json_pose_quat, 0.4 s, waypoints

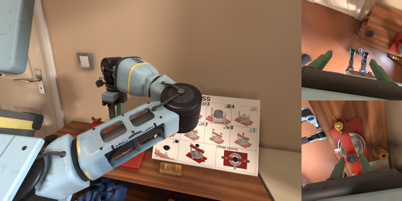R 447 -290 178, 0 0 -100, 98 -20 0, 42. L 388 191 350, 0 0 -100, 0 -100 0, 110. Base. Camera -105 -489 484, 93 10 -36, 12 -99 4
{"right": {"position": [0.447, -0.290, 0.178], "rotation": [0.001, 0.774, 0.633, 0.002], "gripper": 0.042}, "left": {"position": [0.388, 0.191, 0.350], "rotation": [0.001, 1.000, 0.001, 0.000], "gripper": 0.110}, "base": [0.000, 0.000, 0.000]}

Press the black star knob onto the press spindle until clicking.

{"right": {"position": [0.449, -0.255, 0.217], "rotation": [0.001, 0.606, 0.795, -0.001], "gripper": 0.048}}
